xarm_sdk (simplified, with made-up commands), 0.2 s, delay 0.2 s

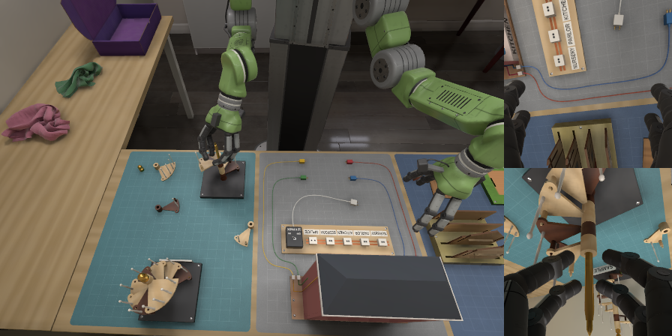R 419 -198 149, 54 -20 -82, 33 94 -1, 28, tips 18 -21 147, 18 23 147, -18 16 146, -18 -15 146. L 438 348 140, 13 -16 -98, -99 -1 -13, 126, tips 18 74 147, 18 -74 147, -18 -74 147, -18 74 147. Base. Camera 794 17 734, -52 -15 -84, -23 97 -3
right.set_servo_cartesian([419.2, -197.9, 149.0, -179.3, 35.3, 160.9])
right.set_gripper_position(189)
right.move_thumb(18.2, -21.2, 146.5)
right.move_index(18.4, 22.9, 146.5)
right.move_middle(-18.4, 16.0, 146.1)
right.move_ring(-18.4, -15.3, 146.5)
left.set_servo_cartesian([438.0, 347.9, 139.5, -172.4, -9.0, -90.7])
left.set_gripper_position(850)
left.move_thumb(18.4, 74.0, 146.6)
left.move_index(18.4, -74.1, 146.5)
left.move_middle(-18.4, -74.1, 146.5)
left.move_ring(-18.4, 74.1, 146.5)
base.move(0.0, 0.0, 0.0)

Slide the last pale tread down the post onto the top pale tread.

right.set_servo_cartesian([452.8, -194.0, 190.2, -179.2, 35.2, 160.8])
right.set_gripper_position(188)
right.move_thumb(18.2, -22.0, 146.5)
right.move_index(18.4, 22.7, 146.5)
right.move_middle(-18.4, 21.5, 146.0)
right.move_ring(-18.4, -21.6, 146.5)
left.set_servo_cartesian([437.9, 347.8, 139.4, -172.4, -9.0, -90.8])
base.move(0.0, -0.2, 0.0)
